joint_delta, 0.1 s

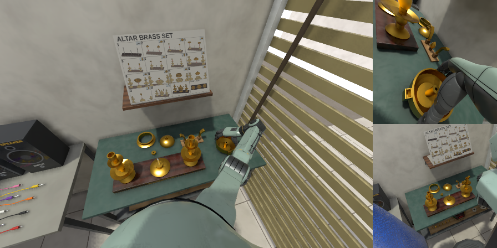R joints 50 48 43 37 -93 -92, 586 -411 57, -1 0 -100, 73 69 0, 115, tips 21 -22 142, 27 134 144, 5 134 146, -16 128 144. Torso joints 652. Base. Head -12 46. Camera 109 -18 833, 67 -15 -72, -21 -98 0

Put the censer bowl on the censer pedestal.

R501494530503483513500t498529506i499477506m501484503r501495501 B500500500
